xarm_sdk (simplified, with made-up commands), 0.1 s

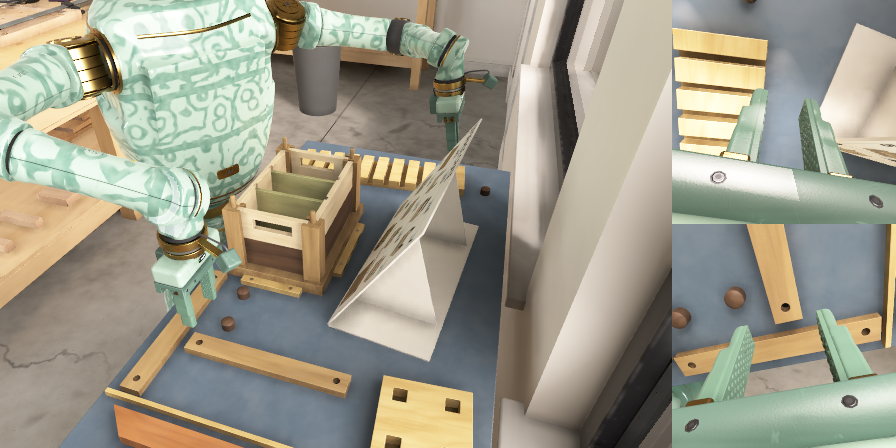R 522 -281 115, 0 -1 -100, 50 -87 0, 52. L 501 402 161, 17 10 -98, 49 -87 0, 27. Base. Camera 1066 -485 682, -59 54 -60, 67 74 0
right.set_servo_cartesian([521.6, -281.4, 114.8, 179.8, 0.2, 29.7])
right.set_gripper_position(399)
left.set_servo_cartesian([501.0, 401.6, 160.9, 180.0, -11.4, 29.2])
left.set_gripper_position(209)
base.move(0.0, 0.0, 0.0)

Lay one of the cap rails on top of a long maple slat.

right.set_servo_cartesian([521.6, -281.5, 114.7, 179.8, 0.3, 29.7])
left.set_servo_cartesian([510.9, 436.3, 155.7, 180.0, -11.8, 29.3])
base.move(0.0, 0.1, 0.0)
